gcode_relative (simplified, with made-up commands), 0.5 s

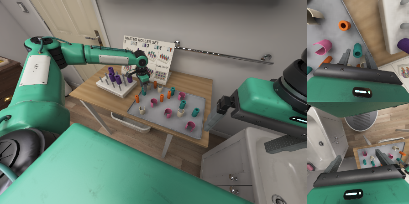R 269 -104 347, 0 1 -100, 0 100 1, 110. L 588 295 71, 0 0 -100, 64 77 0, 48. Camera 125 30 558, 59 24 -77, 38 -92 0

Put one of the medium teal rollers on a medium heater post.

T2 G91 G1 X0.0 Y0.3 Z-14.5
